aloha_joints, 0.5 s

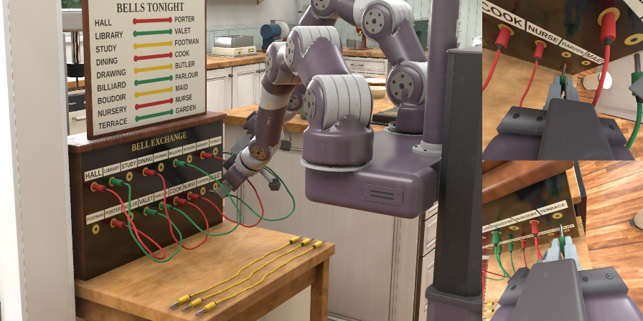R joints 11 32 29 101 -28 -30 22, 569 -238 226, 71 10 -70, 0 -99 -14, 13. L joints -41 57 34 58 50 -22 -5, 565 -170 131, 70 -24 -67, 1 -94 34, 12. Torso joints 826. Base. Camera -532 1380 646, 55 -81 -22, -83 -56 1
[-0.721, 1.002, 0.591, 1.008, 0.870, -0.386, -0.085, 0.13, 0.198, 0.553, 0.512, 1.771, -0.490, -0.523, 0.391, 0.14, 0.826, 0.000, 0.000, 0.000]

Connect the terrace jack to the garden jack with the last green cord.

[-0.717, 1.026, 0.582, 0.987, 0.866, -0.381, -0.085, 0.00, 0.198, 0.555, 0.511, 1.770, -0.493, -0.523, 0.393, 0.00, 0.826, 0.000, 0.000, 0.000]
